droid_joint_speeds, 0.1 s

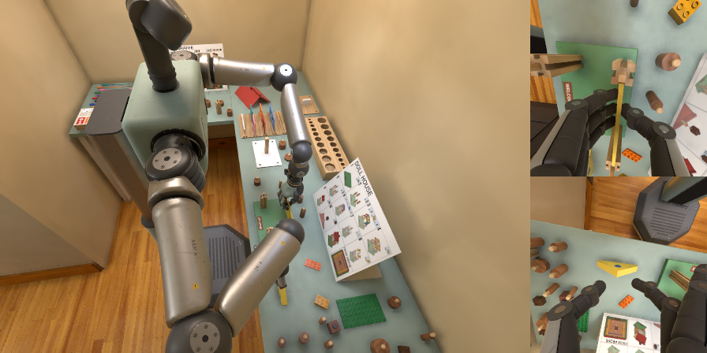R joints 98 86 -117 137 -76 -13 34, 300 -374 187, -1 1 -100, -26 97 1, 37, tips 0 -28 145, 23 102 130, 0 27 147, -23 103 129. L joints 89 -3 -119 89 -60 4 3, 423 -61 107, -8 -1 -100, 100 2 -8, 0, tips 0 10 144, 23 -7 146, 0 -8 146, -23 -8 146. Torso joints 843. Base. Camera 209 -639 1035, 11 62 -78, 99 -16 2

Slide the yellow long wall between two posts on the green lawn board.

[0.00, 0.00, 0.00, 0.00, 0.00, 0.00, 0.00, 0.70, 0.000, 0.000, 0.000, 0.000, 0.000, 0.000, 0.000, 0.000, 0.000, 0.000, 0.000, 0.000, -0.03, -0.01, -0.02, -0.03, 0.02, -0.01, -0.02, 1.00, 0.000, 0.000, 0.000, 0.000, 0.000, 0.000, 0.000, 0.000, 0.000, 0.000, 0.000, 0.000, 0.000, 0.000, 0.000, 0.00]
